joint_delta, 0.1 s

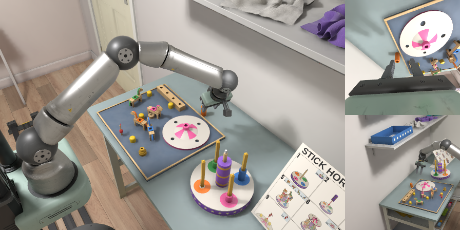R joints 0 51 -24 73 50 71 63, 678 -51 917, 9 46 -89, -98 20 0, 42. Torso joints 502. Camera 55 -749 1708, 40 63 -67, 83 -56 -3

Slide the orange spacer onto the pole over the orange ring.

R458540501473534461542500
